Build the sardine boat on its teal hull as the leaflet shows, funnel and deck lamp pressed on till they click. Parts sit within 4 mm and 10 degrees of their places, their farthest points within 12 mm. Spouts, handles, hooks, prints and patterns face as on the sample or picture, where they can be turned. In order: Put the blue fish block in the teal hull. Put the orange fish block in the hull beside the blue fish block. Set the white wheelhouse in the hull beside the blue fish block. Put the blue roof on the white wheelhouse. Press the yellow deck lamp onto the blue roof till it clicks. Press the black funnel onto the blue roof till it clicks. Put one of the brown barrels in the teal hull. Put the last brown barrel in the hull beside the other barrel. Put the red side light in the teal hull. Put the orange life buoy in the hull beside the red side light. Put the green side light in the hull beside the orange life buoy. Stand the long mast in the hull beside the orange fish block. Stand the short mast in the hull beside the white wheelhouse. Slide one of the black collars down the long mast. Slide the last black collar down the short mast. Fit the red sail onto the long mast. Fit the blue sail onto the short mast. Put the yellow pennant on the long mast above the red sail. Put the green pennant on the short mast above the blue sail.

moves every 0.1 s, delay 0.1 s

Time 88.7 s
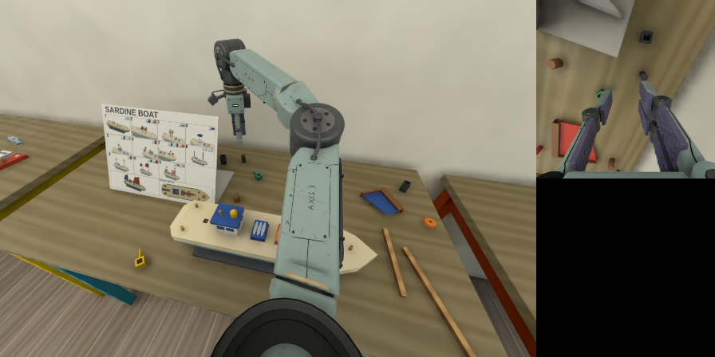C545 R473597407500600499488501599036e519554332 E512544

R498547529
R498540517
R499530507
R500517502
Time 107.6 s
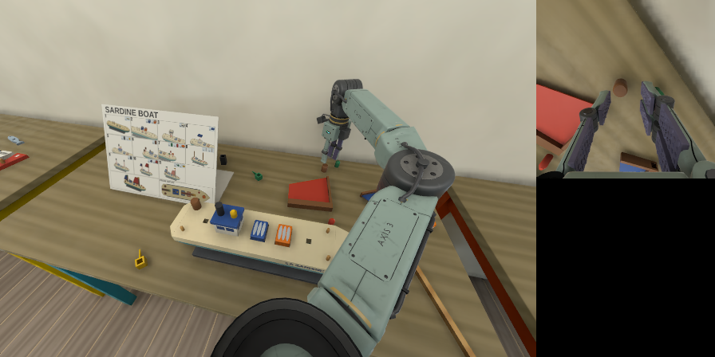C545 R559618401500600500580500560040e566563312 E512544

R498521497
R499519499
R499517500
R499511500
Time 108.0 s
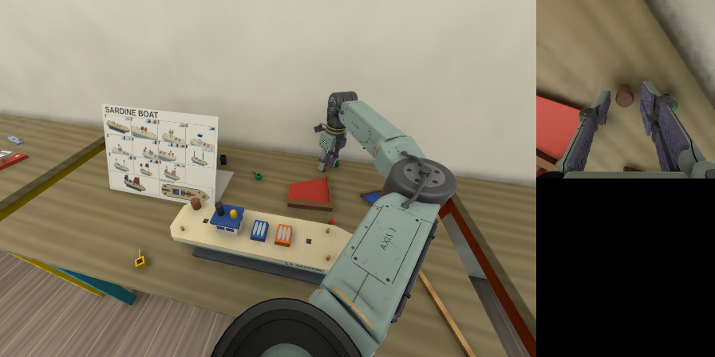C545 R558626400500600500580500560040e568567310 E512544

hold
hold
R501500500500500500460
hold
R500500500
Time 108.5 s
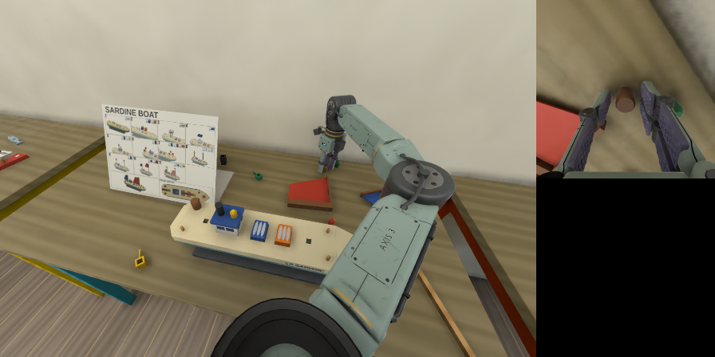C545 R558628400500600500580500560040e568569310 E512544

hold
hold
hold
hold
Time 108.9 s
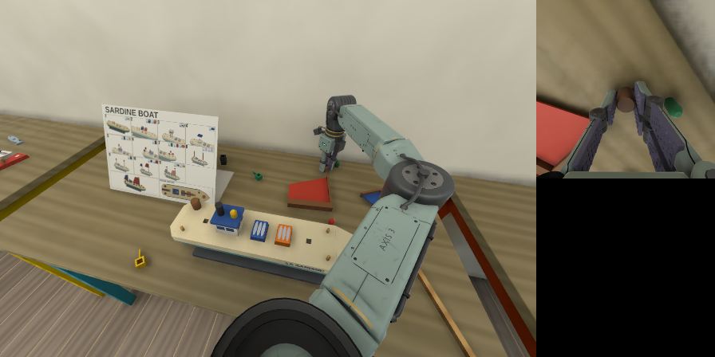C545 R558628400500600500580500560022e568569310 E512544

hold
hold
hold
R500488500
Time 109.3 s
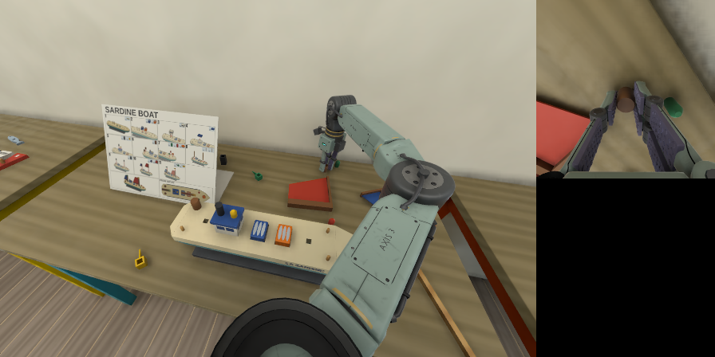C545 R558628400500600500580500560022e568568310 E512544

R498476499
R488468497500501500500
R476467494
R462467490500502500500
